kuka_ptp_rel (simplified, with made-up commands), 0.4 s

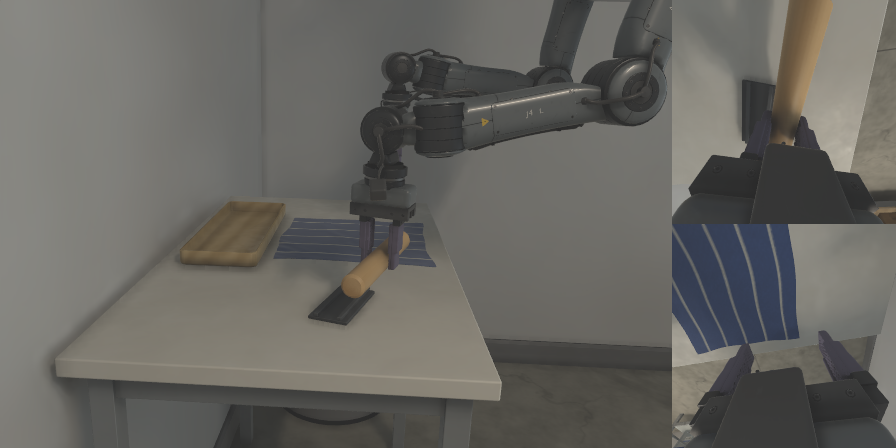R joints 4 -1 -10 97 1 -101 10, 447 -174 167, 0 0 -100, 0 -100 0, 94. L joints 11 5 9 74 -27 -84 -90, 484 302 76, 1 0 -100, -95 31 -1, 35. Torso joints 631. Base. Camera 512 1187 374, 5 -96 -26, -100 -6 3

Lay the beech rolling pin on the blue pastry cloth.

R: PTP_REL {A1 -0.21, A2 0.04, A3 0.00, A4 0.17, A5 0.00, A6 -0.02, A7 -0.01}
L: PTP_REL {A1 -2.51, A2 -0.86, A3 0.78, A4 3.70, A5 -1.00, A6 -1.28, A7 0.52}
L: GRIP(0.0)
